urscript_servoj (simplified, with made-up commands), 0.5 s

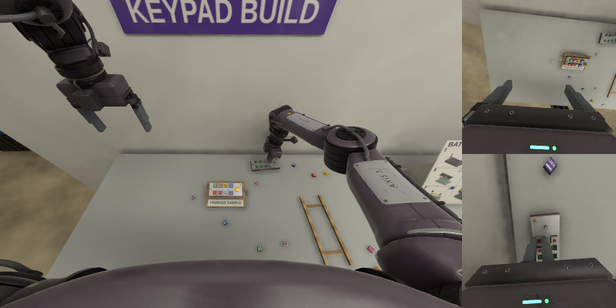R joints 77 13 -108 34 -68 9 19, 620 -205 38, 0 0 -100, -99 -10 0, 9. L joints -17 141 35 108 -78 48 137, 428 278 432, 0 0 -100, 0 -100 0, 110. Torso joints 851. Base. Head 0 51. Camera 126 3 696, 63 0 -78, 0 -100 0
right: servoj([1.3516, 0.2225, -1.8774, 0.5925, -1.1902, 0.1624, 0.3328])
right: rq_move(233)
left: servoj([-0.2976, 2.4627, 0.6030, 1.8893, -1.3617, 0.8298, 2.3970])
left: rq_move(0)
set_torso([0.851])
set_base([0.000, 0.000, 0.0000])
set_head([0.0006, 0.8956])

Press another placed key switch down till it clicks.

right: servoj([1.4065, 0.3599, -1.8727, 0.8689, -1.1935, 0.1057, 0.4494])
right: rq_move(232)
left: servoj([-0.2836, 2.4598, 0.6050, 1.8970, -1.3703, 0.8349, 2.3963])
set_torso([0.849])
set_base([0.000, 0.000, 0.0008])
